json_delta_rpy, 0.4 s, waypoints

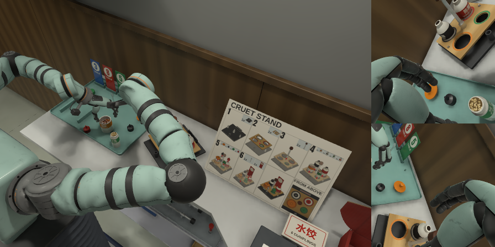R 436 -177 1094, 0 0 -100, 83 56 0, 64, tips 13 1 105, 18 78 105, 3 78 106. L 429 16 966, 0 1 -100, -86 51 1, 55, tips 13 -6 105, 18 -73 105, 4 -73 105. Base. Camera -39 -664 1765, 56 38 -74, 56 -83 0

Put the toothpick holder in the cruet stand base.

{"right": {"position": {"x": 0.1, "y": -0.3, "z": -0.1}, "thumb": {"thumb_x": 0.1, "thumb_y": 0.1, "thumb_z": 0.0}, "index": {"index_x": -0.1, "index_y": 0.2, "index_z": -0.1}, "middle": {"middle_x": 0.1, "middle_y": 0.8, "middle_z": -0.1}}, "left": {"position": {"x": -1.5, "y": -21.5, "z": -57.9}, "rotation": {"roll": -0.4, "pitch": -0.2, "yaw": 0.5}, "thumb": {"thumb_x": 0.1, "thumb_y": 0.2, "thumb_z": 0.0}, "index": {"index_x": 0.0, "index_y": -0.5, "index_z": 0.0}, "middle": {"middle_x": 0.0, "middle_y": 0.2, "middle_z": 0.0}}, "base": {"forward": 0.0, "left": -0.2, "turn_left": 0.0}}
